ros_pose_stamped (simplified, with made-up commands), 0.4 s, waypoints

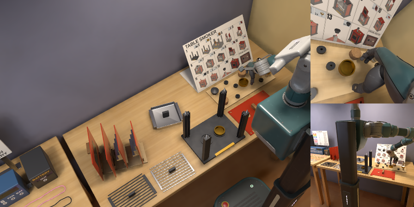R 480 -292 73, 0 0 -100, 85 -53 -1, 70, tips 15 4 124, 24 89 126, 6 89 126, -10 40 66, -21 39 60. Base. Camera -282 690 1477, 53 -26 -81, -54 -84 -9
pose: {position: {x: 0.4802, y: -0.2922, z: 0.0732}, orientation: {x: -0.873, y: -0.487, z: 0.001, w: 0.003}}
gripper: {position: 0.0700}
thumb: {thumb_x: 0.0145, thumb_y: 0.0042, thumb_z: 0.1245}
index: {index_x: 0.0242, index_y: 0.0892, index_z: 0.1256}
middle: {middle_x: 0.0059, middle_y: 0.0893, middle_z: 0.1256}
ring: {ring_x: -0.0102, ring_y: 0.0403, ring_z: 0.0658}
little: {little_x: -0.0211, little_y: 0.0393, little_z: 0.0596}
base: {forward: 0.0000, left: 0.0000, turn_left: 0.000}

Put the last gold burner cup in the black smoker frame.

pose: {position: {x: 0.4921, y: -0.2816, z: 0.0781}, orientation: {x: -0.736, y: -0.677, z: -0.004, w: 0.003}}
gripper: {position: 0.0703}
index: {index_x: 0.0241, index_y: 0.0894, index_z: 0.1256}
middle: {middle_x: 0.0058, middle_y: 0.0898, middle_z: 0.1257}
ring: {ring_x: -0.0103, ring_y: 0.0403, ring_z: 0.0659}
little: {little_x: -0.0215, little_y: 0.0393, little_z: 0.0590}
base: {forward: -0.0002, left: 0.0000, turn_left: 0.000}
